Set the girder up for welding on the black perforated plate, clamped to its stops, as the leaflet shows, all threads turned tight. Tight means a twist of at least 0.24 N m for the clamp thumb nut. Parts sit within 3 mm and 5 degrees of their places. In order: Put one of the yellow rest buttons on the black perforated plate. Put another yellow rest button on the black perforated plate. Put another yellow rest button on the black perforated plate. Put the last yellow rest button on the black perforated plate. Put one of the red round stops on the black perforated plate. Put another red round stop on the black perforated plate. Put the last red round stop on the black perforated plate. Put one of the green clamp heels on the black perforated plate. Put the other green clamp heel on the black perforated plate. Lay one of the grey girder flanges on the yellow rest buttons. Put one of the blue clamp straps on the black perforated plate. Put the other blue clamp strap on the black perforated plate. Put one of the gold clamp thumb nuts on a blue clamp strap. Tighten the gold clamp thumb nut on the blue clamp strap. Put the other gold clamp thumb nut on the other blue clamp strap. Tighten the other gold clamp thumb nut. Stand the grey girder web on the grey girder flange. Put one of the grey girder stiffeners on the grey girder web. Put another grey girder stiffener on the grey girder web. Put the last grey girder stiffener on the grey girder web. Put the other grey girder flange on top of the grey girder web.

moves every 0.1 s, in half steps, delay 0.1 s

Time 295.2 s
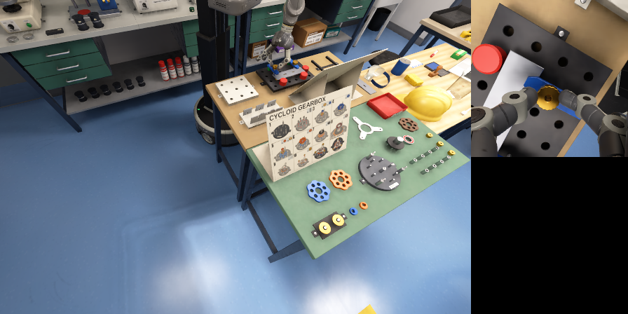C557 R566668523487598483420500560025t500473676i530607671m500522678r470595676e556505553

hold
hold
R500502498507510493500
R500502498516520487500
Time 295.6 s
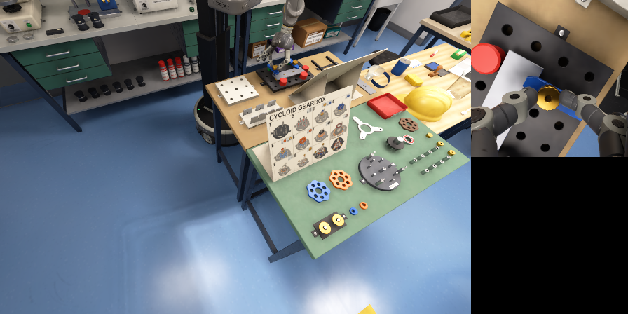C557 R566668523488598484420500560025t500473676i530607671m500521678r470595676e555505551

R499502496519522482500
R500502498519522482500
R502500498513542485500
R502502500506578491500e485502487
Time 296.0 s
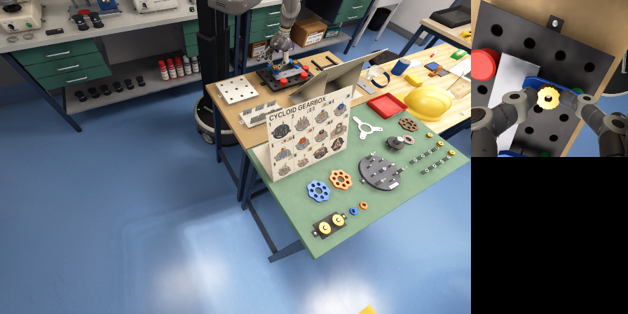C557 R566668523497600498433500574025t500473676i530607671m500522678r470595676e541505537

R502502500501606496500
R504502499500616498500
R502502500500616498500
R502502498500616498500
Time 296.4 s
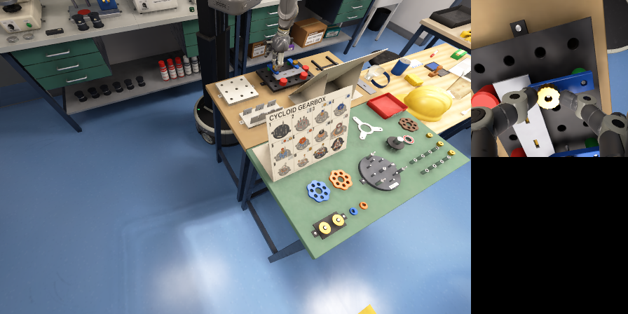C557 R566668523500600500506500600025t500474676i530607671m500522677r470595676e545504541

R502502498500616500500
R502502498500616500500e525502524
R500502498500616500500
R500502498500616500500
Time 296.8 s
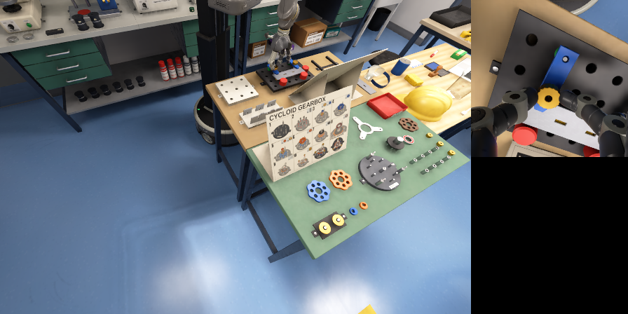C557 R566669523500600500580500559025t500474675i530607671m500522677r470595676e549505545

R500502498500616500500
R500502498500614500500
R498502498500616500500e530506529
R498502500498616500500
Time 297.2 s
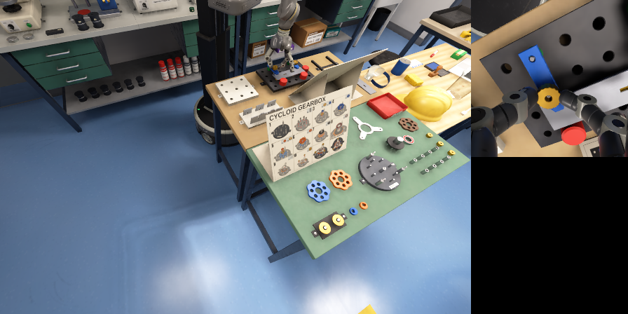C557 R567669523500600500597500476025t500474675i530607671m500522678r470595676e554505550

R498502500498616500500
R496502501500614500500
R496502501500616500500
R496502503500616500500
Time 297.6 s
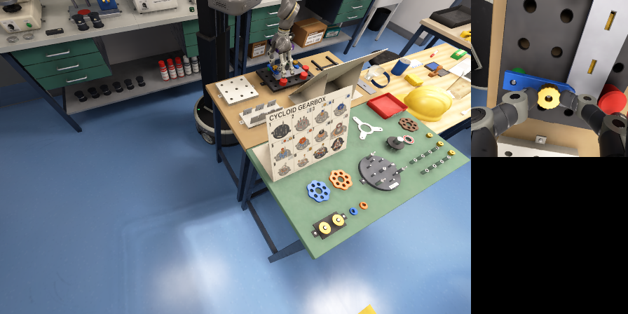C557 R567669522500600500543500410025t500474675i530607671m500522678r470595676e561507558

R496502503500616500500
R496502503502616500500
R498502502500614500500
R499502504500616500500e545528550
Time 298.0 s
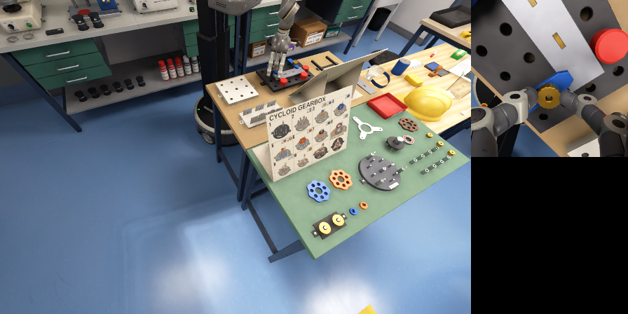C557 R567669522500600500457500410025t500474675i530607671m500522678r470595676e569511567

R499502504500614500500
R499502504500612500500
R499502504500610500500
R501502504502608500500
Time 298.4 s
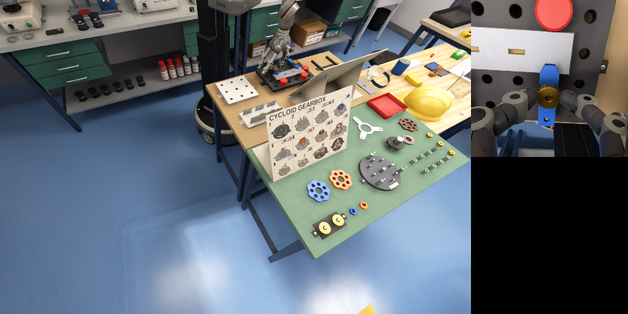C557 R566669522500600499404500473025t500474675i530607671m500522678r470595676e577517576

R501502504502606500500
R501502504500604500500
R503502504500604500500
R502502502500606500500
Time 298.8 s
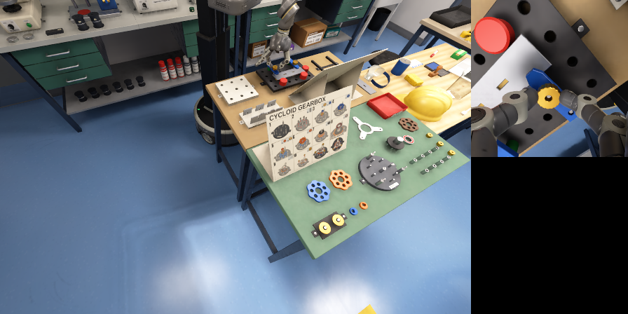C557 R566669522500600500414500551025t500474675i530607671m500522678r470595676e583524584

R502502502500606500500
R502502502500604498500
R502502502500602498500
R502502502500582500500
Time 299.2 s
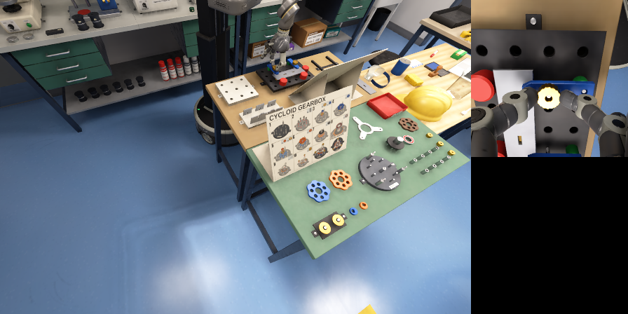C557 R566669523500600500476500597025t500474675i530607671m500522678r470595676e587530590

R502502500500540500500
hold
hold
Rt500511496i500501499m500483494
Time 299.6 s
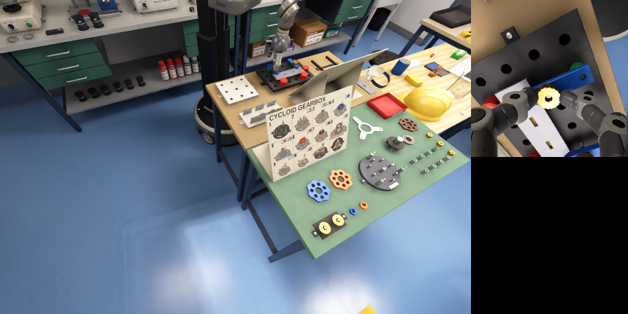C557 R566669523500600500504500600025t500474675i530607671m500522678r470595676e588532592

R502502500500494500500t500504499m500493498
R502502500500482500500t500499500i500501500m500501500
R502502500500464500500t500498500m500502500
R502502500500436500500t500497500m500502500
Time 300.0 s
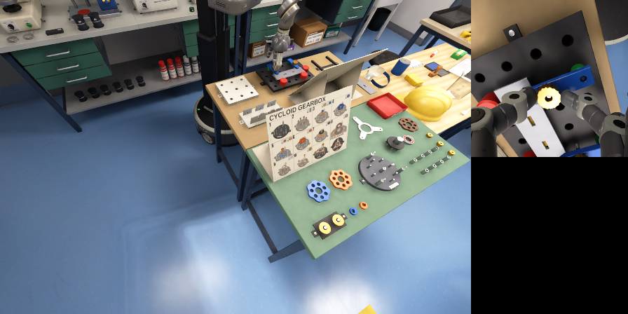C557 R566669522500600500489500599029t500472676i530605672m500524678r470595676e587531590

R500500500500412500500t500496500m500503500e488478478
R498500500500402500500t500495500i500509494m500505500r500514493
R500500500500400500500t500498500i500513490r500517491
R500500500502398500500t500499500r500521487
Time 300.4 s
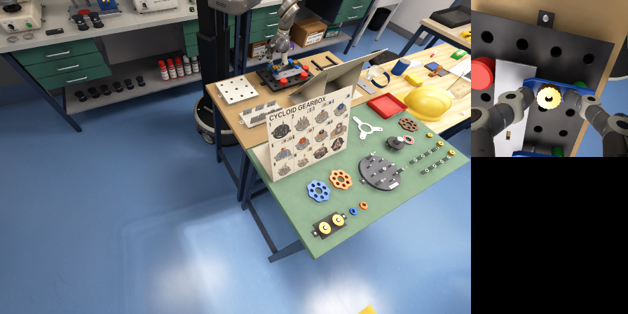C557 R566669523500600499434500575037t500468676i530611668m500528678r470602673e585527587

R500500500502396500500i500505496m500501500r500516488
R500500500500396500500i500506495r500510492
R500500502500396500500r500505496
R500500502500396500500i500505496r500505496
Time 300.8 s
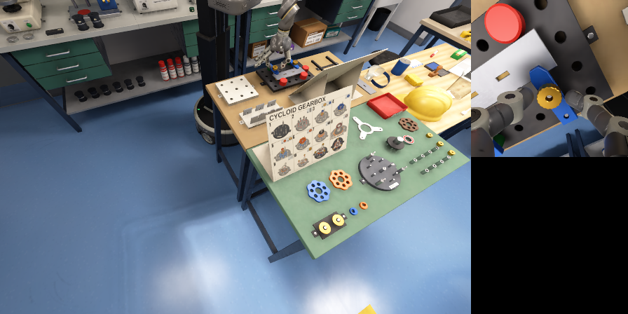C557 R566669523500600500400500494039t500468676i530617664m500530678r470619662e579518577

R500498500500394500500i500505496r500505496
R500498498500392500500i500505496r500503497e471476465
R500500500502390500500i500505495
R500500502502386500500
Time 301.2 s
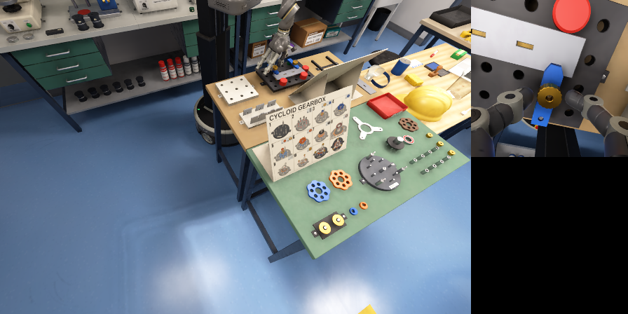C557 R566669523500600500429500430039t500468676i530621660m500530678r470624658e574514571

R500500500500384500500i500504496
R498500498500386500500i500503497
R498500500500386500500i500503497
R500500500500386500500
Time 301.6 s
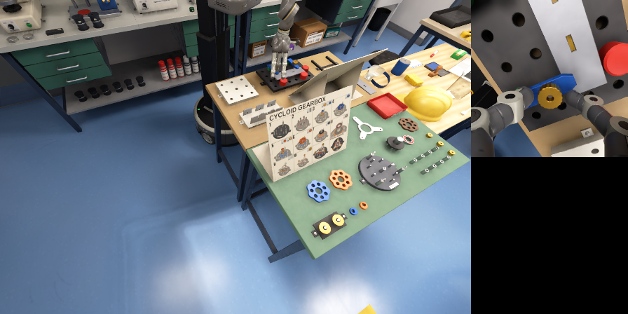C557 R566669523500600499521499402039t500468676i530620661m500530678r470625657e563508559

R500500500502386500500i500503497
R500500500502386500500i500503497
R500500500500386500500i500503497e477494474
R500500500500386500500i500503497
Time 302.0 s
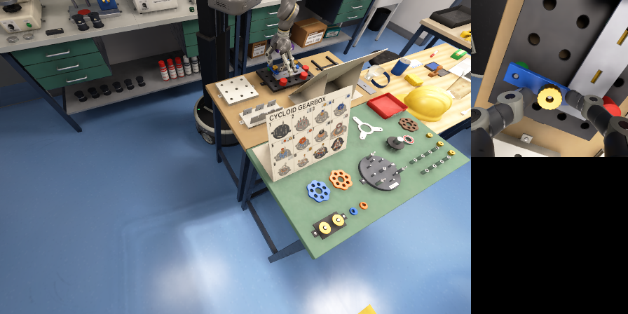C557 R566669523500600500589500455039t500468676i530617663m500530678r470625657e556506551

R500500500500386500500i500504497
R500500500500388500500
R500500498500388500500
R500500500500386500500i500505496
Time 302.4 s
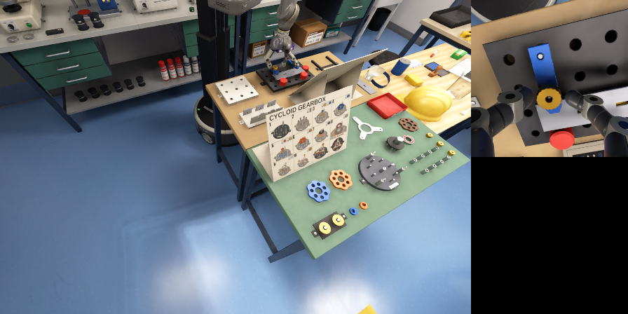C557 R567669523500600500591500541039t500468676i530620661m500530678r470625657e551505545

R500500500500386500500i500505496
R498500500500386500500
R498500500500386500500i500502498
R500500500500386500500i500502498
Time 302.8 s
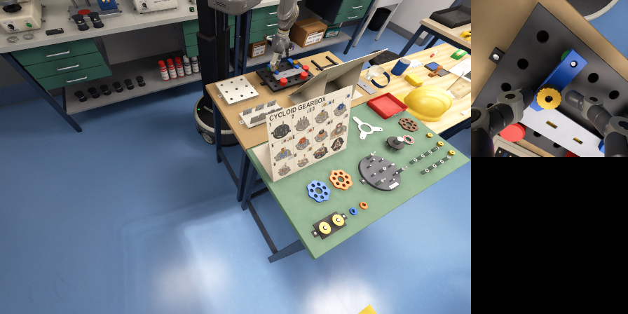C557 R566669523500600500537500593039t500468676i530623659m500530678r470625657e547505542

R500500500500386500500e485502487
R500500500500386500500i500503497
R500500500500386500500
R500500500500392500500
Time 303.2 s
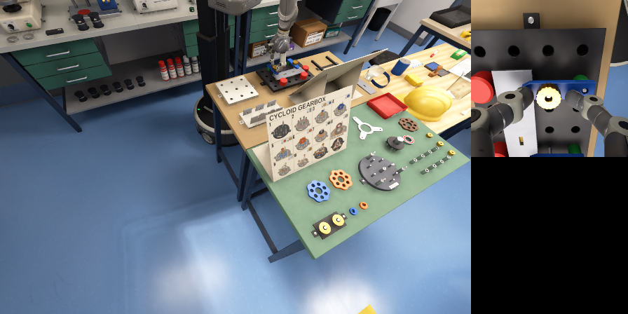C557 R566669523500600500441500581039t500468676i530622659m500530678r470625657e541506536

R500500498500432500500
R500500500500476500500
hold
hold
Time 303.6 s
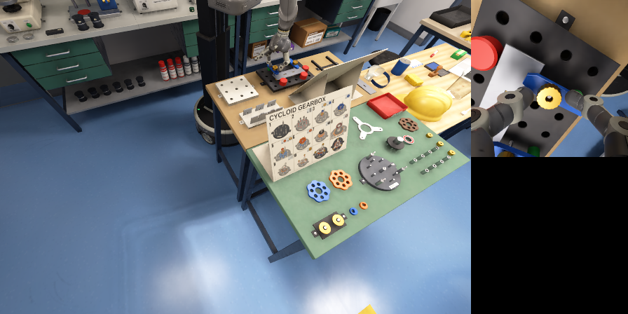C557 R566669523500600500419500559039t500468676i530622659m500530678r470625657e539506534

Rt500503500i500503497m500497500
Rt500505500m500495500
Rm500495500
Rt500505500i500503497m500495500
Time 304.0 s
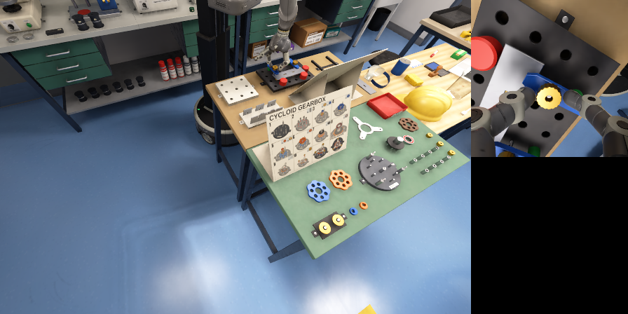C557 R566669523500600500419500559031t500471676i530622660m500526678r470625657e539506534

Rt500505500m500495500
Rt500499500m500499500
R500500500t500504498i500502498m500493497r500498502
Rt500510496i500499501m500484494r500493506
R500500500500506500500t500515495i500495504m500478492r500493506
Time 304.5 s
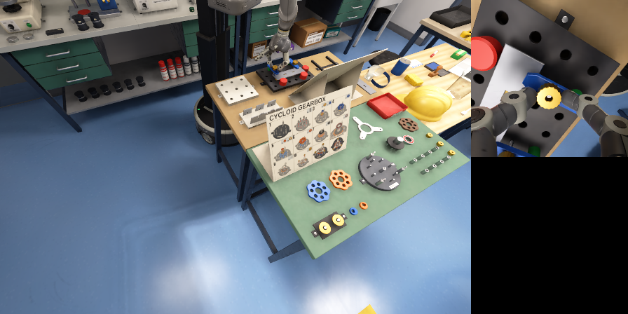C557 R566670523500600500420500559027t500473675i530620661m500523678r470622659e539506534

R500500500500544500500i500493505r500492506
R500498500498586500500i500492506r500492506
R500498500498606500500i500492505r500492506
R500500500500612500500i500492505r500492505
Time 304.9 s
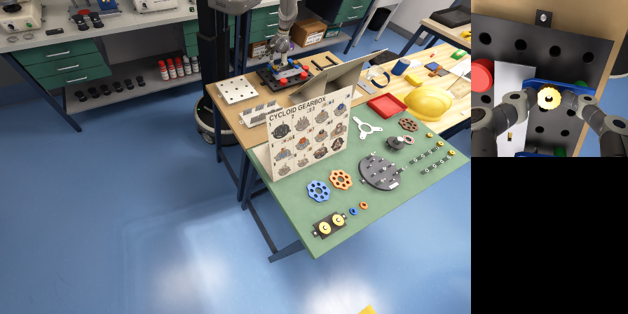C557 R566670523500600500462500593025t500474675i530611668m500523677r470612667e543506538

R500500500500612500500i500493504r500492505
R500500500500610500500i500492504r500492505
R500498500500610500500i500493504r500492505
R498498500500610500500i500493503r500493504
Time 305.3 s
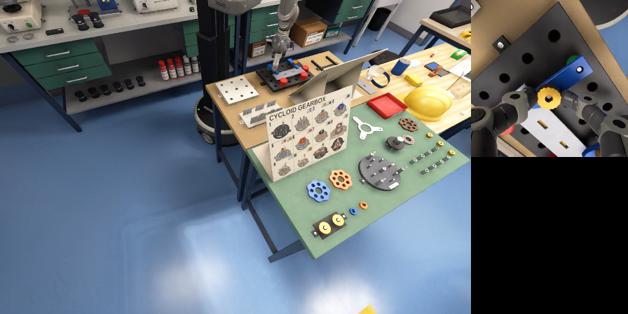C557 R567670523500600500546500589025t500474675i530601673m500522678r470603673e547505542

R498500500500610500500i500494503r500496502e525500524
R498500500500610500500
R498500500500608500500
R498500502500610500500i500498500r500498500
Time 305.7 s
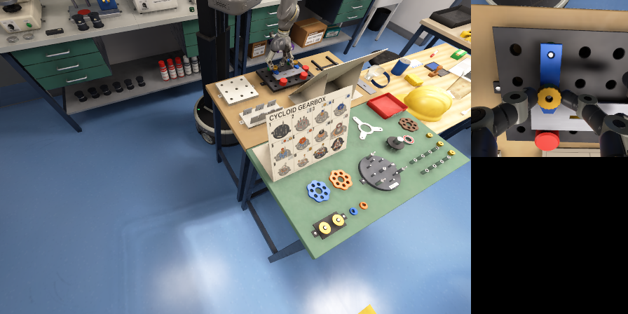C557 R567670522500600500594500534025t500474675i530596676m500523678r470598675e551505545

R498500502500610500500
R498500502500610500500m500479492r500497501
R498500502500610500500
R500500502500610500500e536508540
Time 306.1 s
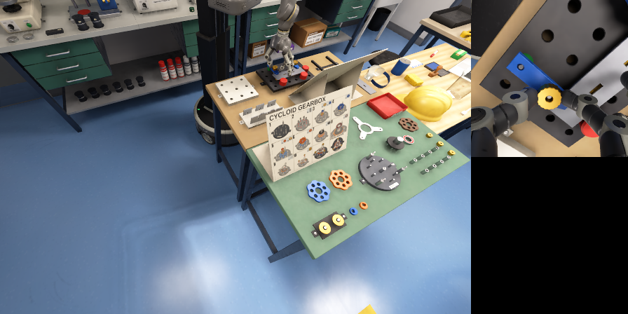C557 R566670522500600500582499442025t500474675i530594676m500523678r470595676e556506551

R500500502500610502500
R500500502500610502500
R500500502500610500500
R500500502500608500500
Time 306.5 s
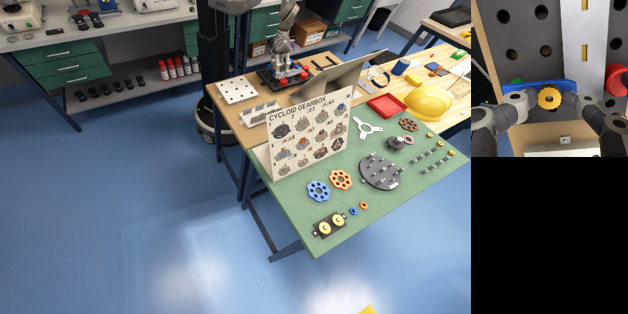C557 R566670522500600500510500401025t500474675i530594676m500523678r470595676e565509560

R500500502500608500500
R500500502500610500500
R500500502500610500500
R500500502500610500500
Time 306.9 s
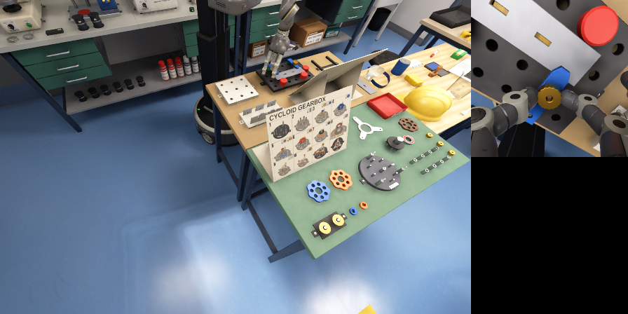C557 R566670522500600500432500427025t500474675i530594676m500523678r470595676e573514569

R500500502500608500500
R500500502500606500500
R500500500500606500500
R500500500500606500500
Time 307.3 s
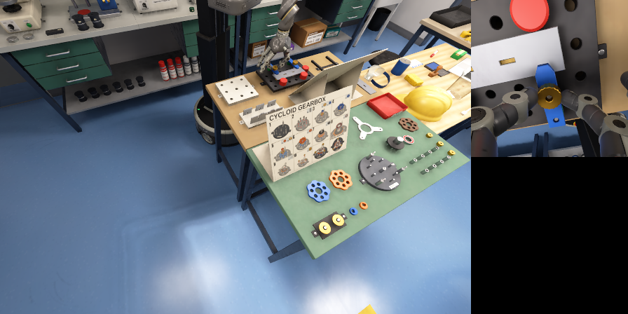C557 R566670522500600500400500500025t500474675i530594676m500523678r470595676e579519577

R500500500500604500500
R500500500500602500500
R500500500500600500500e524532538
R500500500498600500500
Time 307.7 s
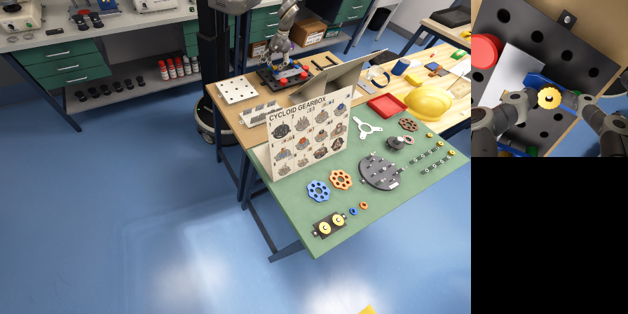C557 R566670522500600500423500564025t500474675i530594676m500523678r470595676e583524583

R500500500498600500500
R500500500500600500500
R500500500500592500500
R498500500500554500500
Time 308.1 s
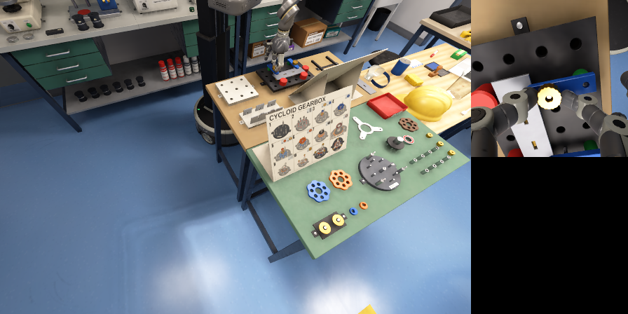C557 R567670522500600500497500600025t500474675i530594676m500523678r470595676e588533591

hold
hold
Rt500513496m500480493
Rt500506498m500490497
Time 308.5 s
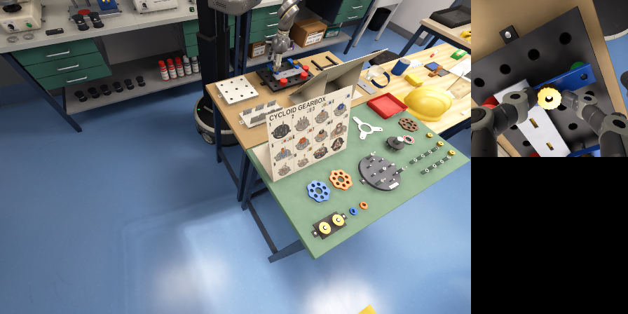C557 R567670522500600500504500600025t500474675i530594676m500523678r470595676e588533591

R500500500500494500500t500499500m500500501
R500500500500482500500t500498500m500502500
R498500500500466500500t500498500m500503500
R500500500500436500500t500497500m500504500
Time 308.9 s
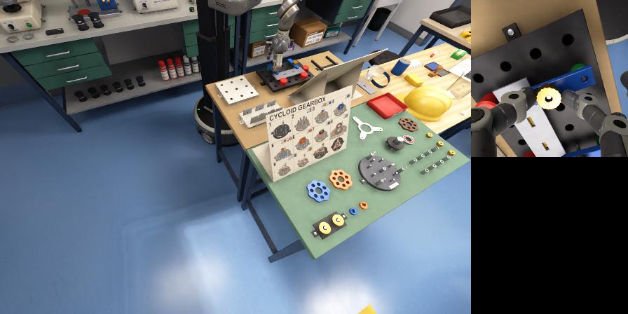C557 R566670523500600500490500599030t500472676i530594676m500525678r470595676e588532590

R500500500500412500500t500496500i500504498m500505500r500504498
R500500500500402500500
R500500500500400500500t500499500
R500500500500398500500
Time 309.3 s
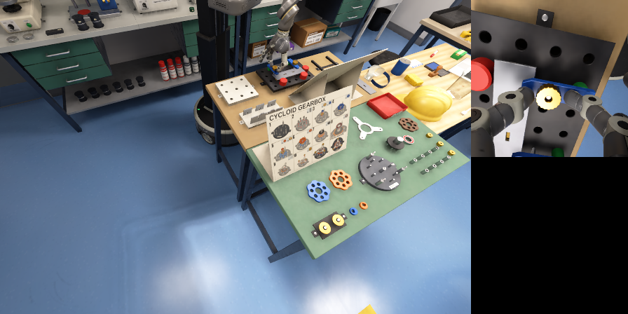C557 R566670523500600500427500568038t500468676i530597674m500529678r470598675e584526584

R500500500500396500500
R500500500500396500500
R500498500500396500500i500508496r500508496e478474470
R500498500500396500500i500513493r500517490
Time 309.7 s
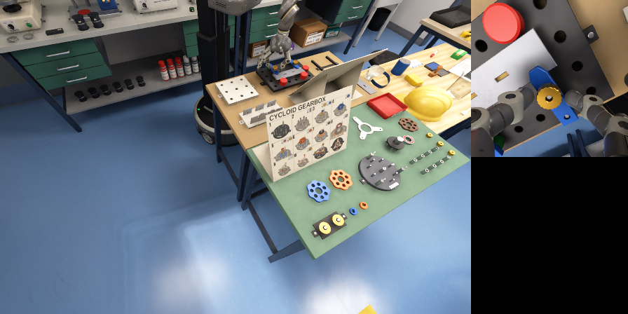C557 R566670523500600500400500495038t500469676i530599673m500529678r470600673e579519578

R500500500500394500500t500499500i500519489r500519488
R500500500500390500500r500515489
R500498500502388500500i500511492r500510492
R500498500502388500500i500508494r500506495
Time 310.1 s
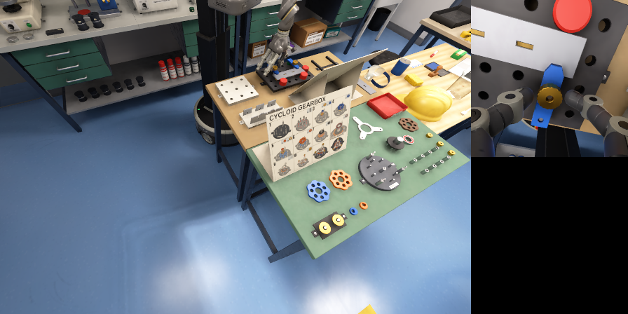C557 R566670523500600500437500422038t500468676i530618662m500530678r470621660e572513569

R500500500500386500500i500506495r500504497
R500500500500384500500
R500498500500384500500
R500498500500386500500
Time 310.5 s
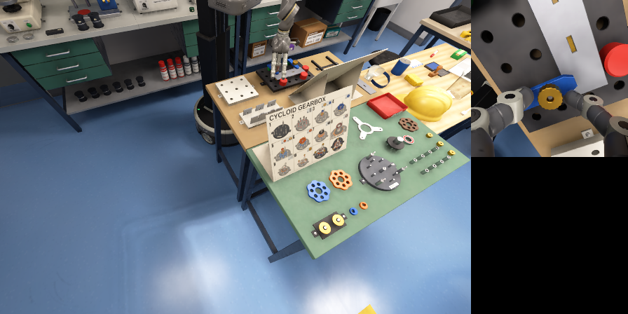C557 R567670523500600499521499402039t500468676i530624658m500530678r470625657e564508559

R498500500500388500500e471490467
R498500500500386500500
R500500500500386502500
R500500498500386502500
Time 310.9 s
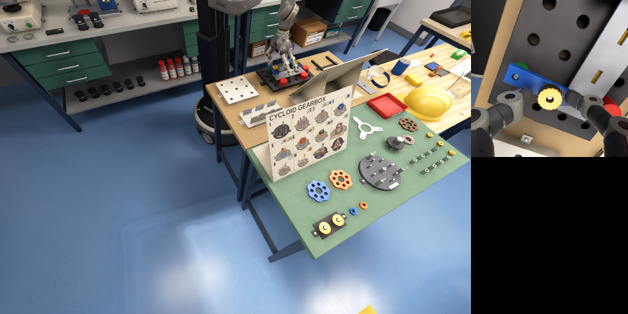C557 R566670523500600499583499445039t500468676i530624657m500530678r470625657e558507553

R500500500502386500500
R500500500502386500500
R500498498500386500500
R500498500500386500500
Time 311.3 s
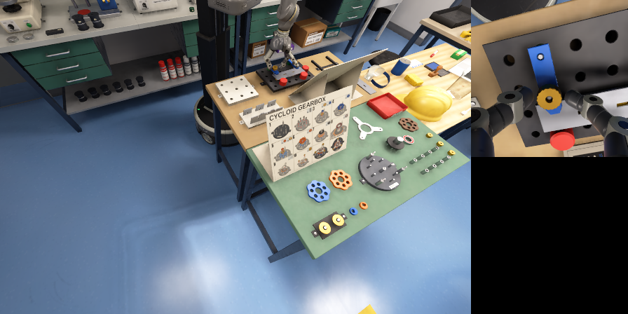C557 R567670522500600500591500541039t500468676i530624657m500530678r470625657e551505546

R500500500500388500500
R498500500500388500500
R498500500500386500500
R500500500500386500500
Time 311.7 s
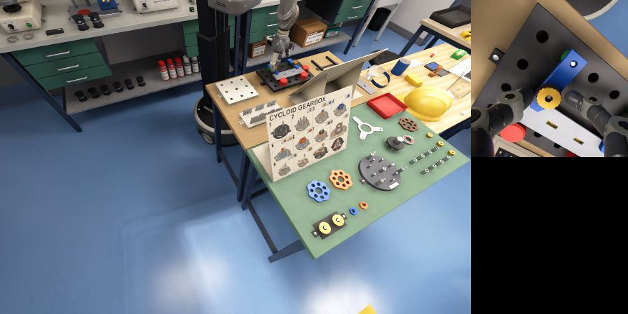C557 R566670523500600500537500593039t500468676i530624657m500530678r470625657e547505542

R500500500500386500500e485502485
R500500498500386500500
R500500500500388500500
R500500500500392500500
